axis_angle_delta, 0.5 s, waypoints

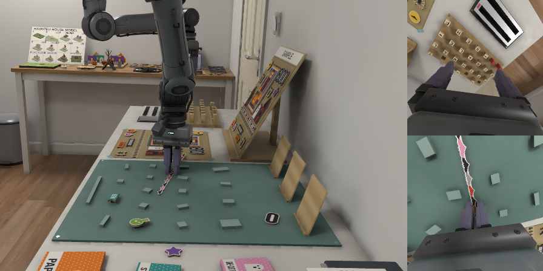R 87 -284 817, 0 0 -100, -76 65 0, 11. L 430 259 993, 0 0 -100, 0 100 0, 94. Base. Camera -387 -1173 1214, 52 81 -29, 85 -53 4

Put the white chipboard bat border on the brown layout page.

right position: 0.0 0.0 3.0; gripper: 0.0
left position: 0.0 0.0 0.0
base: 0.0 0.0 0.0
